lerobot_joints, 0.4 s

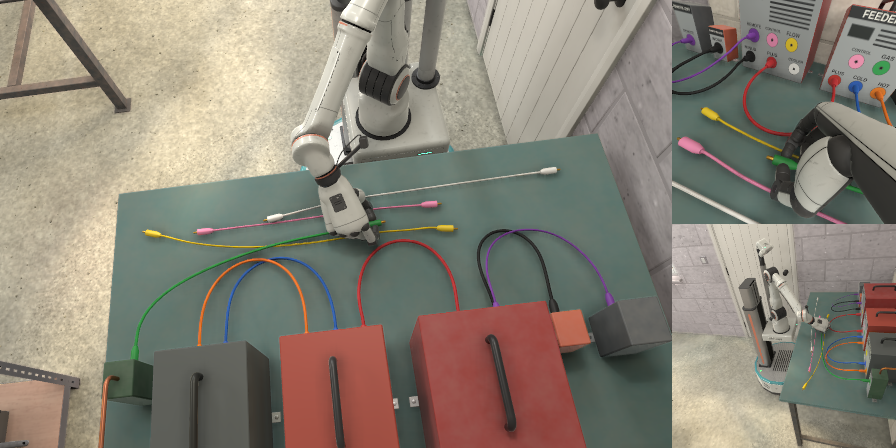R joints 41 -7 136 42 59 -88, 449 -90 799, -1 42 -91, 100 2 0, 0, tips 24 50 154, 26 81 156, 9 61 92, -14 58 82, -30 58 74. Torso joints 310. Base. Camera 963 -173 2021, -40 -1 -92, 13 99 -7
{"j1.pos": 40.5, "j2.pos": -6.9, "j3.pos": 136.1, "j4.pos": 41.6, "j5.pos": 59.3, "j6.pos": -87.6, "grip.pos": 0, "thumb_x.pos": 24.0, "thumb_y.pos": 49.8, "thumb_z.pos": 153.9, "index_x.pos": 25.9, "index_y.pos": 80.8, "index_z.pos": 156.1, "middle_x.pos": 9.0, "middle_y.pos": 60.8, "middle_z.pos": 92.4, "ring_x.pos": -13.8, "ring_y.pos": 58.0, "ring_z.pos": 82.4, "little_x.pos": -30.3, "little_y.pos": 58.0, "little_z.pos": 74.5, "t1.pos": 310.2, "forward.pos": 0.0, "left.pos": 0.0, "turn_left.pos": 0.0}

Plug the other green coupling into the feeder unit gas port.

{"j1.pos": 40.5, "j2.pos": -14.4, "j3.pos": 133.7, "j4.pos": 36.3, "j5.pos": 60.7, "j6.pos": -73.2, "grip.pos": 0, "thumb_x.pos": 25.4, "thumb_y.pos": 60.8, "thumb_z.pos": 149.2, "index_x.pos": 27.8, "index_y.pos": 69.4, "index_z.pos": 150.5, "middle_x.pos": 9.0, "middle_y.pos": 63.2, "middle_z.pos": 89.4, "ring_x.pos": -14.2, "ring_y.pos": 60.2, "ring_z.pos": 79.5, "little_x.pos": -30.2, "little_y.pos": 58.8, "little_z.pos": 72.4, "t1.pos": 310.2, "forward.pos": 0.1, "left.pos": 0.1, "turn_left.pos": 0.0}
